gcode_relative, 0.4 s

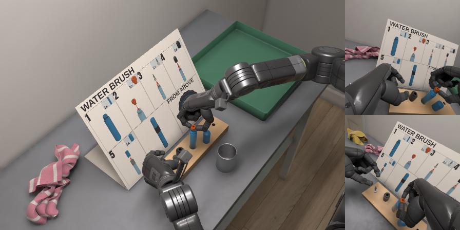R 502 -71 116, -5 26 -97, 98 19 0, 4, tips 18 33 106, 18 59 108, 6 43 68, -10 41 60, -22 40 55. L 507 47 119, 17 -80 -58, -98 -20 -1, 13, tips 15 -27 124, 15 -66 125, 6 -44 74, -10 -40 66, -21 -39 60. Camera 132 521 1008, 39 -52 -76, -82 -58 -2

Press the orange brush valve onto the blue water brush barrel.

T1 G91 G1 X0.0 Y0.0 Z-4.6 A0.0 B0.0 C0.0 S1.2
